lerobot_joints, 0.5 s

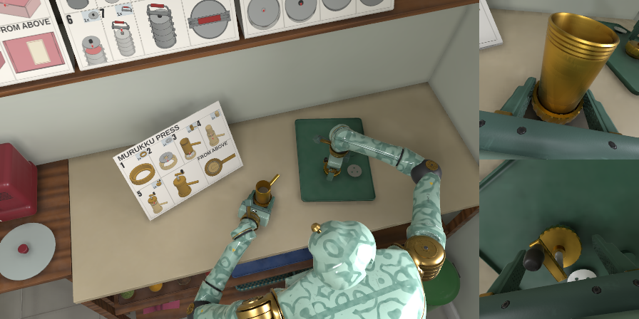R joints 88 42 -80 89 115 -110 -150, 561 -238 42, 1 0 -100, 79 -61 0, 94. L joints 32 33 -45 114 32 -41 -151, 544 55 17, 70 -61 -37, -66 -75 1, 67. Torso joints 246. Base. Camera -80 314 1467, 48 -14 -86, -33 -94 -3
{"right_j1.pos": 88.3, "right_j2.pos": 41.8, "right_j3.pos": -79.6, "right_j4.pos": 89.3, "right_j5.pos": 115.5, "right_j6.pos": -110.3, "right_j7.pos": -150.1, "right_grip.pos": 85, "left_j1.pos": 31.9, "left_j2.pos": 33.3, "left_j3.pos": -45.1, "left_j4.pos": 114.5, "left_j5.pos": 32.4, "left_j6.pos": -41.2, "left_j7.pos": -151.4, "left_grip.pos": 61, "t1.pos": 246.1, "forward.pos": 0.0, "left.pos": 0.0, "turn_left.pos": 0.0}

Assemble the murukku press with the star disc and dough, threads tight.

{"right_j1.pos": 88.2, "right_j2.pos": 41.9, "right_j3.pos": -79.6, "right_j4.pos": 89.3, "right_j5.pos": 115.5, "right_j6.pos": -110.3, "right_j7.pos": -150.2, "right_grip.pos": 49, "left_j1.pos": 31.9, "left_j2.pos": 33.2, "left_j3.pos": -45.0, "left_j4.pos": 114.5, "left_j5.pos": 32.3, "left_j6.pos": -41.4, "left_j7.pos": -151.4, "left_grip.pos": 51, "t1.pos": 246.2, "forward.pos": 0.1, "left.pos": 0.0, "turn_left.pos": 0.0}
